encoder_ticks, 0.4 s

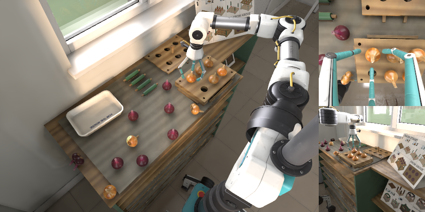R joints 84 82 -89 100 -92 84 -32, 440 -443 90, 0 0 -100, -64 -77 0, 77, tips 0 -45 199, 38 22 199, -39 22 199. Torso joints 363. Base. Camera 136 308 969, 32 -46 -83, -83 -56 -1
3009,2985,1038,3189,997,3005,1685,77,0,-45,199,38,22,199,-39,22,199,363,0,0,2048

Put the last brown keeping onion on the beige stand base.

3100,2926,1044,3263,1030,3098,1817,78,0,-45,200,39,23,199,-39,23,199,364,0,0,2048
